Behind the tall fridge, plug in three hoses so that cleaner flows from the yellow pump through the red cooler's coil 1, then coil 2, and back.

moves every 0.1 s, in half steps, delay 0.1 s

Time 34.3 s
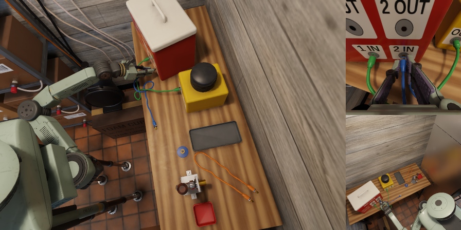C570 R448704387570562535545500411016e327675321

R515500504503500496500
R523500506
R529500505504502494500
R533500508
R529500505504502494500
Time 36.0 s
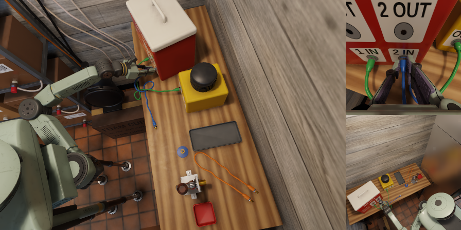C570 R450704388570562535545500411016e329674322

hold
R498500501500500500514
hold
hold
hold
R499498498
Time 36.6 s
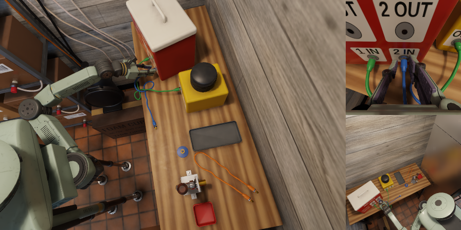C570 R449704388570562535545500411030e328674322

R496484491501500502500
R491466482502502504500
R498446465498510505500
R512432447493516508500
R527432433487526509500
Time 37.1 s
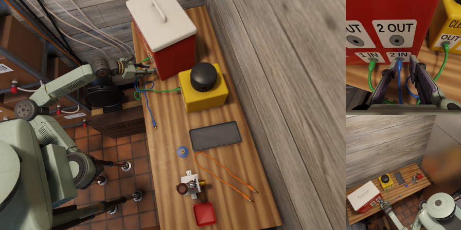C570 R449695383569565532541501409030e328670320

R538438423484536508500
R535440422485544505500
R522444431489548501500
R510448435491554495500
R502458441493554495500
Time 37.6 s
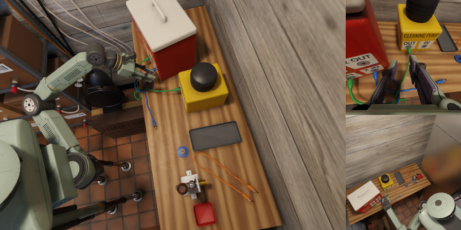C570 R456678363572570498506491401030e336669327

R499474440493554495500
R500494437493552495500
R503516434492554497500
R505534433493552499500
R507556425493554499500
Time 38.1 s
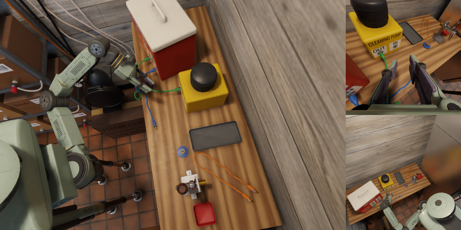C570 R456676346563566459457486411030e345678335

R507570423492552502500
R505578428493552504500e542548522
R503578434494550505500e544540521
R499580440493550508500
R497578453491548509500
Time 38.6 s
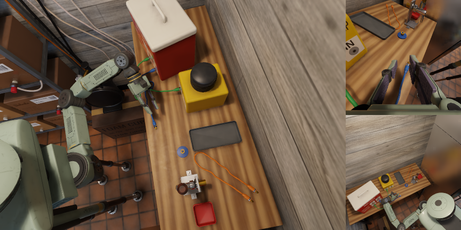C570 R457696327534563431421479442030e356692341

R494566465493540508500
R493548477495530507500
R495526489496516504500
R498510496499506503500
hold
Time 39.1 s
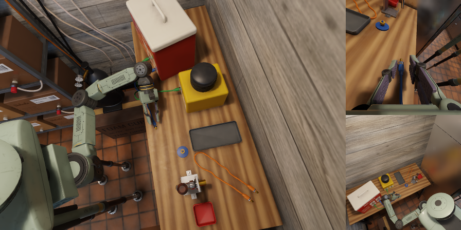C570 R455709320510560420410472468030e367701344

hold
R501516502
R501530502500498500500
R500528500
R500518500
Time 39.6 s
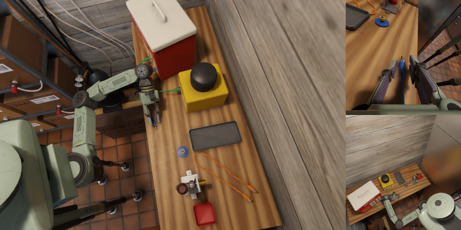C570 R455714320510560421410472467030e367703344

R502512499
hold
R500502500
R500502500500500500470
hold
hold
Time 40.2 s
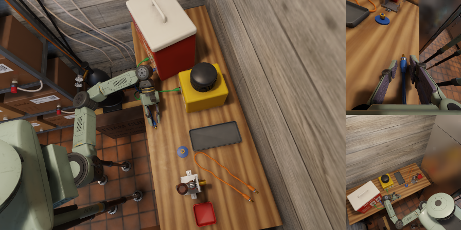C570 R456716320510560421410472467030e366704344

R500500500
hold
hold
hold
hold
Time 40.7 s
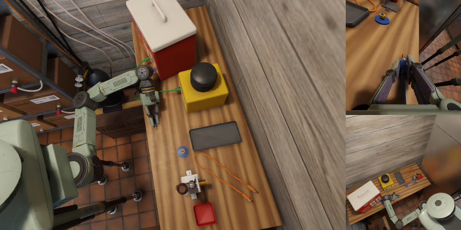C570 R455716320510560421410471468016e366704344

hold
hold
R497482513501494497500e487486497
R493462526503484496500e473474495
R486450547504470494500
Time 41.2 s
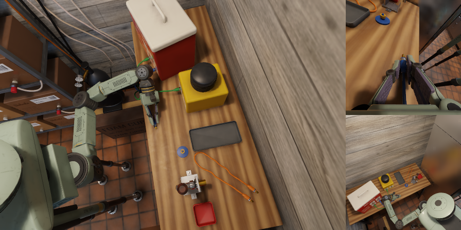C570 R455714321511560421410472466016e366703343

R480450568503458492500
R476456579503452492500
R476468581505450493500
R475474584507448492500
R473476585508448494500e437488467
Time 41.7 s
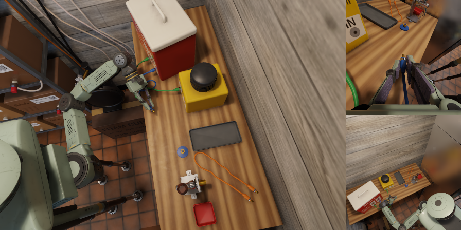C570 R450702340547561436431480430016e347699337

R471474590509448496500e441480467
R470474588509450496500e452482470
R468474594510450497500e457476472
R467470596511450499500
R467468599509448500500
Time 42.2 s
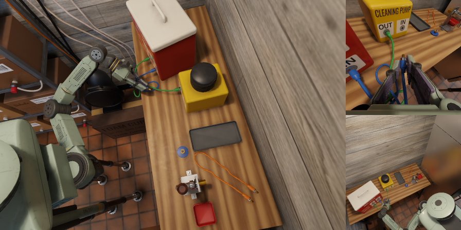C570 R442695363571562467467488406016e336694330

R466466602510448502500
R465468600508450503500
R468468598508450503500
R479472593508448503500
R493480580506452504500
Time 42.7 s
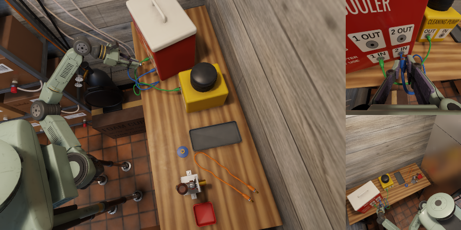C570 R433686391576565508515495401016e330684326

R506490557506462504500
R515498535505472502500
R513500513503486501500
R505500502
hold
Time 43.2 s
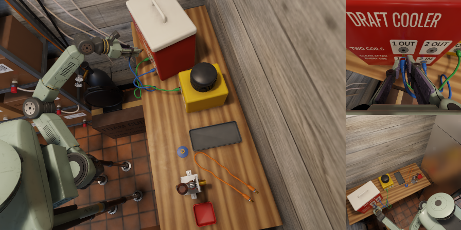C570 R434683404568565534545500411016e331675325

hold
R508502503502500499500
R517502507
R515502508502502499500
R510500506
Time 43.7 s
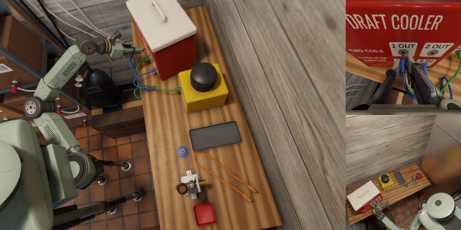C570 R437684405569564534545500411016e332675326

R510500506
R512500505
R509500505
hold
hold
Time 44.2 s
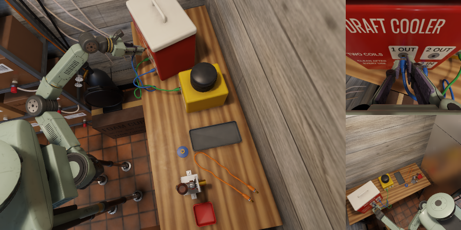C570 R439684406569564534545500410016e334675327

hold
R513500505501500497500
R524502508503500496500
R530502507504502494500
R535500507505502493500
R535500507
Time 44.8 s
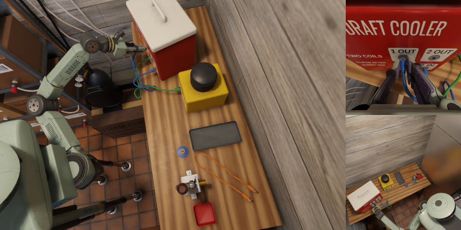C570 R440684407569563535545500411016e335675328

R529500504
R529500504501502497500
R527498505500502500500
R512500501500502500500
R497500499501500497500
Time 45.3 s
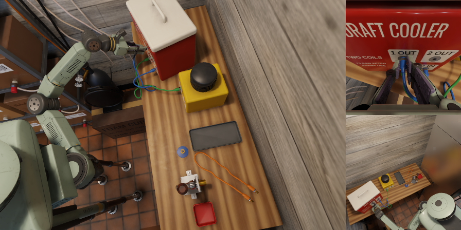C570 R441684407567566534545501411016e337673329

R495500498
hold
hold
R500500500 B500500500
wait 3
R500500500500500500515
